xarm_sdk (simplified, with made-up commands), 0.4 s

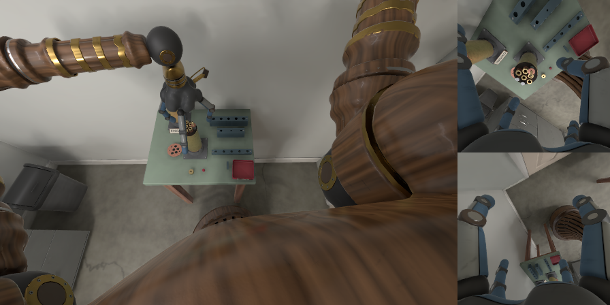R 108 -751 427, 0 0 -100, 0 100 0, 195, tips 0 -110 179, 109 0 179, 0 109 179, -109 0 179. L 522 -34 284, 0 0 -100, -35 -94 0, 117, tips 0 74 179, 146 0 157, 0 -62 179, -146 0 157. Base. Camera 93 -26 830, 39 -16 -91, -37 -93 0
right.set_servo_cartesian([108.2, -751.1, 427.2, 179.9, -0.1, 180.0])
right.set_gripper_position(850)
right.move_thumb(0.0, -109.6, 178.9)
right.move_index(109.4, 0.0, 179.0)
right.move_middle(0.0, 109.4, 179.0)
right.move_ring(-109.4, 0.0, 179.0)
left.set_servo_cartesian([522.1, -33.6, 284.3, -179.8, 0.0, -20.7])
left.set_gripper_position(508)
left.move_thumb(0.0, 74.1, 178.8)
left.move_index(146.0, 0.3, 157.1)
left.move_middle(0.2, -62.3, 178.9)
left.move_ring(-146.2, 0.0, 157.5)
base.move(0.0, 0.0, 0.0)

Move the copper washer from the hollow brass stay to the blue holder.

right.set_servo_cartesian([108.1, -751.1, 427.2, 179.9, 0.0, 180.0])
left.set_servo_cartesian([529.0, -39.2, 281.8, -180.3, 0.1, -20.7])
left.set_gripper_position(363)
left.move_thumb(0.0, 56.5, 178.8)
left.move_index(146.1, 0.3, 157.0)
left.move_middle(0.2, -43.3, 175.5)
left.move_ring(-146.0, 0.0, 157.8)
base.move(0.0, -0.1, 0.0)
